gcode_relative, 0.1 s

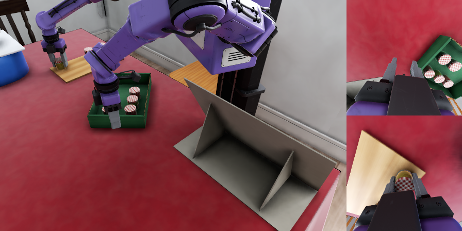R 625 -462 35, 0 0 -100, 93 -36 0, 45. L 452 147 121, 0 0 -100, 0 -100 0, 40. Base. Camera 481 763 649, -26 -71 -66, -94 35 0

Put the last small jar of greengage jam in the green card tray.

T1 G91 G1 X0.2 Y-0.1 Z10.0 A0.0 B0.0 C0.0 S34.8
